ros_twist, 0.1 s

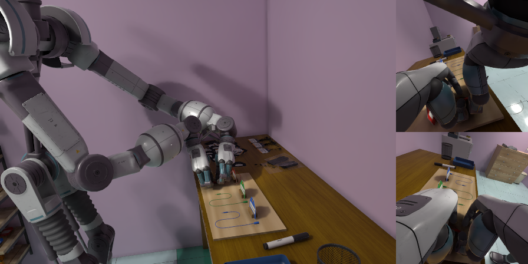R 575 67 8, 28 9 -96, -4 -99 -10, 6, tips 24 39 133, 26 77 135, 9 55 93. L 607 70 11, -25 -24 -94, -23 96 -18, 3, tips 24 -41 133, 26 -76 135, 8 -54 93. Base. Camera 622 -949 535, -8 96 -28, 99 6 -8

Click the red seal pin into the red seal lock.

right_twist: {linear: {x: 0.012, y: 0.012, z: -0.004}, angular: {x: -0.01, y: -0.02, z: -0.07}}
right_gripper: {position: 0.007}
right_thumb: {thumb_x: 0.000, thumb_y: 0.000, thumb_z: 0.000}
right_index: {index_x: 0.000, index_y: 0.000, index_z: 0.000}
right_middle: {middle_x: 0.000, middle_y: 0.000, middle_z: 0.000}
left_twist: {linear: {x: 0.000, y: 0.000, z: 0.000}, angular: {x: 0.00, y: 0.00, z: 0.00}}
left_gripper: {position: 0.004}
left_thumb: {thumb_x: 0.010, thumb_y: -0.004, thumb_z: 0.003}
left_index: {index_x: 0.000, index_y: 0.000, index_z: 0.000}
left_middle: {middle_x: 0.000, middle_y: 0.000, middle_z: 0.000}
cmd_vel: {linear: {x: 0.000, y: 0.000}, angular: {z: 0.00}}
